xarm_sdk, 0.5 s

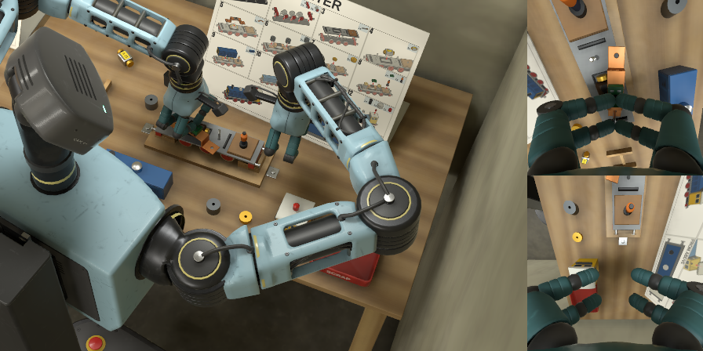R 450 -175 151, 1 0 -100, 98 19 1, 35, tips 19 -25 110, 19 25 110, -19 25 109, -19 -25 110. L 427 34 77, 0 0 -100, -100 9 0, 0, tips 19 8 108, 19 -7 107, -19 -8 107, -19 7 107. Base. Camera -388 -540 1459, 48 24 -84, 52 -85 6
right.set_servo_cartesian([450.1, -175.1, 150.5, 179.6, 0.0, 101.1])
right.set_gripper_position(264)
right.move_thumb(18.6, -25.5, 110.0)
right.move_index(18.6, 25.4, 109.7)
right.move_middle(-18.6, 24.9, 109.4)
right.move_ring(-18.6, -25.1, 109.8)
left.set_servo_cartesian([427.2, 33.7, 77.4, -180.0, 0.0, -95.1])
left.set_gripper_position(0)
left.move_thumb(18.6, 7.8, 107.7)
left.move_index(18.6, -7.5, 106.9)
left.move_middle(-18.6, -7.6, 106.9)
left.move_ring(-18.6, 7.3, 106.8)
base.move(0.0, 0.0, 0.0)

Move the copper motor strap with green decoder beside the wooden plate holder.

right.set_servo_cartesian([450.1, -174.9, 150.5, 179.6, 0.1, 101.1])
right.set_gripper_position(267)
right.move_thumb(18.6, -25.8, 110.7)
right.move_index(18.6, 25.7, 110.2)
right.move_middle(-18.6, 24.7, 110.0)
right.move_ring(-18.6, -25.1, 109.7)
left.set_servo_cartesian([426.9, 33.7, 67.3, -180.0, 0.0, -95.1])
left.set_gripper_position(44)
left.move_thumb(18.6, 11.3, 110.9)
left.move_index(18.6, -11.1, 111.2)
left.move_middle(-18.6, -9.7, 108.7)
left.move_ring(-18.6, 9.4, 108.7)
base.move(0.2, 0.1, 0.0)
